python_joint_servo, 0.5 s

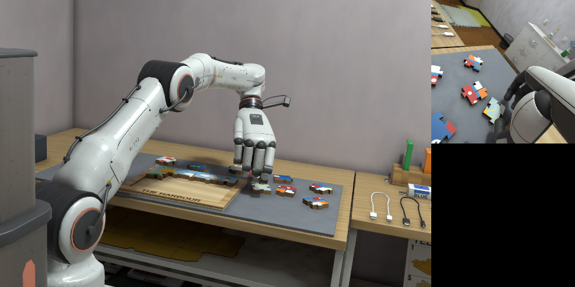R joints 12 48 49 -84 149 79, 631 -225 37, -1 0 -100, -91 -41 1, 28, tips 24 32 155, 24 101 157, 9 62 106, -14 57 93, -30 56 85. Torso joints 310. Base. Camera -592 -445 434, 93 26 -24, 29 -95 8
arm.servo_j([0.217, 0.834, 0.856, -1.463, 2.595, 1.377])
arm.gripper.move(0.028)
arm.move_thumb(0.024, 0.032, 0.155)
arm.move_index(0.024, 0.101, 0.157)
arm.move_middle(0.009, 0.062, 0.106)
arm.move_ring(-0.014, 0.057, 0.093)
arm.move_little(-0.030, 0.056, 0.085)
torso.move(0.310)
base.move(0.000, 0.000, 0.000)

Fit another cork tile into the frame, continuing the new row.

arm.servo_j([0.246, 0.908, 0.755, -1.549, 2.709, 1.310])
arm.move_middle(0.009, 0.062, 0.105)
arm.move_little(-0.030, 0.056, 0.084)
